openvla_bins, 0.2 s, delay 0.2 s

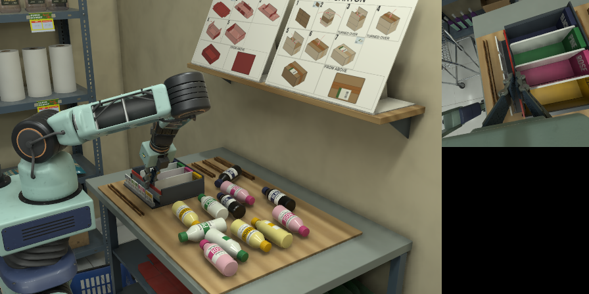R -239 118 1615, -28 67 69, 83 -20 53, 3. Base. Camera 726, -1 -94 -34

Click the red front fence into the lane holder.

128 128 128 128 128 128 34 128 128 128
